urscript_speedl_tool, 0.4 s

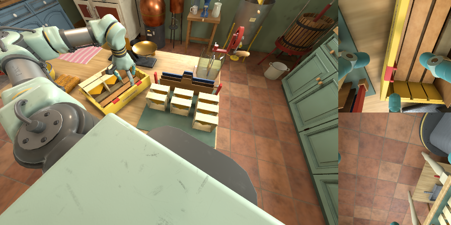R 531 263 -87, 0 100 0, -85 0 53, 142, tips 0 -82 147, 71 41 147, -71 41 147. L -225 435 479, -8 99 8, -99 -8 -6, 73, tips 0 45 146, 38 -22 147, -39 -22 147. Base. Head 32 59. Camera 1401, 0 86 51, 100 0 0

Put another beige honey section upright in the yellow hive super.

speedl(in_tool([0.000, -0.001, 0.000, 0.00, 0.00, 0.00]), a=5) # right
rq_move(0) # right
set_thumb([0.000, 0.000, 0.000]) # right
set_index([0.000, 0.000, 0.000]) # right
set_middle([0.000, 0.000, 0.000]) # right
speedl(in_tool([0.111, -0.215, -0.023, 0.06, 0.03, 0.42]), a=5) # left
rq_move(124) # left
set_thumb([0.000, 0.000, 0.000]) # left
set_index([0.000, 0.000, 0.000]) # left
set_middle([0.000, 0.000, 0.000]) # left
set_base([0.000, 0.000, 0.000])
set_head([0.00, 0.00])
